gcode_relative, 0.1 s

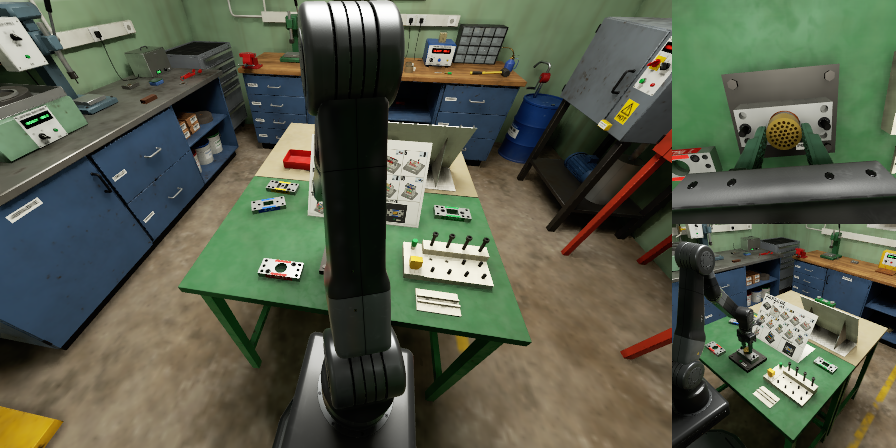R 432 69 938, 0 0 -100, 2 -100 0, 43. Base. Camera -88 16 1538, 70 13 -70, 18 -98 0

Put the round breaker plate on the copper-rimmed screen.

G91 G1 X-0.2 Y-0.9 Z-3.8 A0.0 B0.0 C0.0 S33.1
